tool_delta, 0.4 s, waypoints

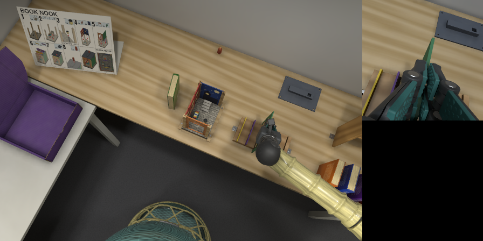R 362 1155 328, 27 73 63, 92 0 -40, 3. Base. Camera 1332, 0 96 29, 100 0 0

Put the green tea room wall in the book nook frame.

R537479459500500500497 B500500500
